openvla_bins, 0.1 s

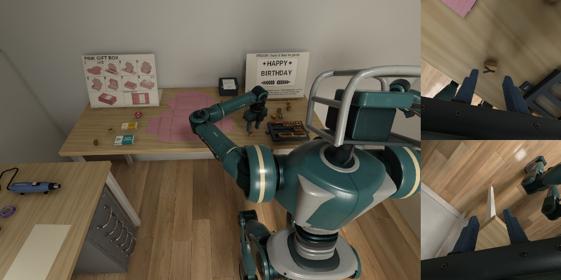R 709 -51 942, 0 68 73, -48 64 -60, 42. L 220 -62 1084, 1 69 73, 87 -36 33, 42. Base. Camera 801, -1 -69 -72

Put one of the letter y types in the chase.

128 128 128 128 128 128 98 128 128 128 128 129 128 97 128 128 128
